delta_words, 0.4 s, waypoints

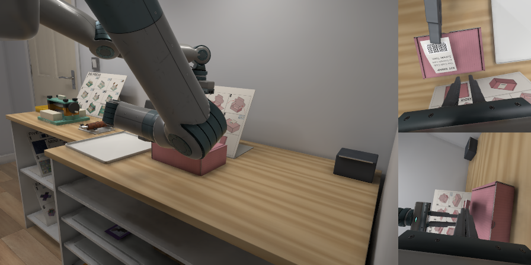R -38 234 920, 75 29 60, -18 96 -23, 0. L -7 240 1054, -3 100 -4, -80 0 61, 26. Base. Camera 375, 1 26 97, 100 -4 0

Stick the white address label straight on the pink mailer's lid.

R left 4 down 24 near 4 tipnear 3 tipleft 2 close 1 L near 1 B500500500
